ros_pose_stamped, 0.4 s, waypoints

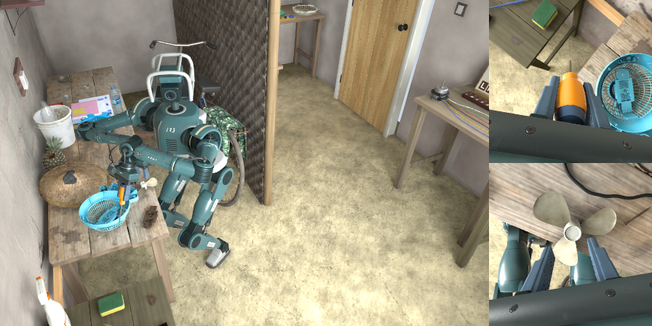R 234 -91 91, 0 1 -100, 19 -98 -1, 46. L 496 182 294, 42 6 -91, 0 -100 -6, 30. Base. Camera 1021 1305 1349, -59 -52 -62, -65 76 -1
right_pose: {position: {x: 0.2339, y: -0.0909, z: 0.0908}, orientation: {x: -0.995, y: -0.098, z: 0.000, w: 0.003}}
right_gripper: {position: 0.0457}
left_pose: {position: {x: 0.4960, y: 0.1818, z: 0.2942}, orientation: {x: -0.977, y: 0.009, z: -0.213, w: 0.031}}
left_gripper: {position: 0.0300}
base: {forward: 0.0000, left: 0.0000, turn_left: 0.000}

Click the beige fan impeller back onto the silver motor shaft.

right_pose: {position: {x: 0.2341, y: -0.0911, z: 0.0912}, orientation: {x: -0.995, y: -0.098, z: -0.001, w: 0.003}}
left_pose: {position: {x: 0.4618, y: 0.2752, z: 0.3031}, orientation: {x: -0.946, y: 0.006, z: -0.318, w: 0.053}}
left_gripper: {position: 0.0000}
base: {forward: 0.0000, left: -0.0002, turn_left: 0.000}
